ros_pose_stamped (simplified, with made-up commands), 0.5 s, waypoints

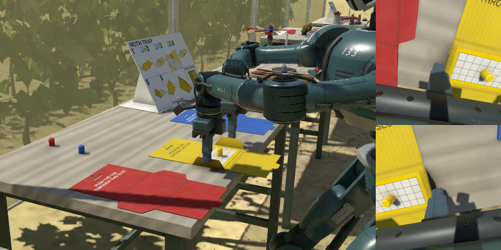R 362 -175 36, -1 -1 -100, -49 -87 2, 0. L 467 12 36, 0 -1 -100, -48 -88 1, 0. Base. Camera 642 1180 503, -10 -95 -30, -100 10 2
right_pose: {position: {x: 0.3623, y: -0.1752, z: 0.0362}, orientation: {x: 0.968, y: -0.252, z: -0.006, w: 0.007}}
right_gripper: {position: 0.0000}
left_pose: {position: {x: 0.4668, y: 0.0115, z: 0.0357}, orientation: {x: 0.969, y: -0.248, z: 0.000, w: 0.004}}
left_gripper: {position: 0.0000}
base: {forward: 0.0000, left: 0.0000, turn_left: 0.000}

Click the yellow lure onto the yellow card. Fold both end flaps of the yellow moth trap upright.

right_pose: {position: {x: 0.3723, y: -0.1582, z: 0.0270}, orientation: {x: 0.968, y: -0.252, z: -0.005, w: 0.006}}
left_pose: {position: {x: 0.4567, y: -0.0066, z: 0.0268}, orientation: {x: 0.969, y: -0.247, z: 0.000, w: 0.005}}
base: {forward: 0.0001, left: -0.0003, turn_left: 0.000}
